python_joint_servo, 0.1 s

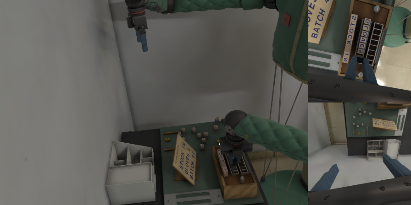R joints 85 38 -67 106 -89 110 -113, 746 -130 528, 0 0 -100, 0 100 0, 110. L joints 44 64 -71 129 68 -74 140, 519 243 138, -5 -21 -98, -98 20 0, 15. Torso joints 787. Camera 904 1076 961, -12 -85 -51, -97 21 -13
right.servo_j([1.477, 0.664, -1.174, 1.846, -1.557, 1.915, -1.973])
right.gripper.move(0.110)
left.servo_j([0.767, 1.115, -1.238, 2.249, 1.193, -1.300, 2.441])
left.gripper.move(0.015)
torso.move(0.787)

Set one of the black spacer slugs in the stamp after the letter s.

left.servo_j([0.761, 1.111, -1.241, 2.244, 1.185, -1.295, 2.441])
left.gripper.move(0.010)
